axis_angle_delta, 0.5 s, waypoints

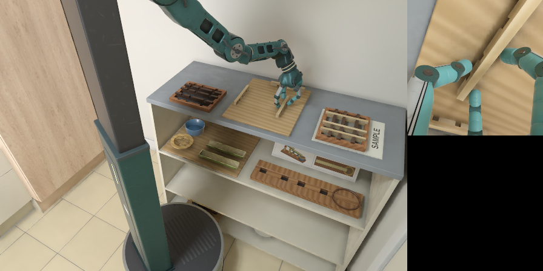R 612 -54 32, 0 0 -100, -49 87 0, 52, tips 0 -14 153, 38 22 153, -38 22 153. Base. Camera -279 -787 756, 40 65 -64, 84 -54 -2

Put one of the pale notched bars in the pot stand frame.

position: 0.0 0.0 0.0; rotation: -0.65 -0.68 0.33 0.5; gripper: 2.5; thumb: 0.0 1.6 -0.6; index: -0.8 -0.4 -0.1; middle: 0.7 -0.4 0.0
base: 0.0 0.0 0.0
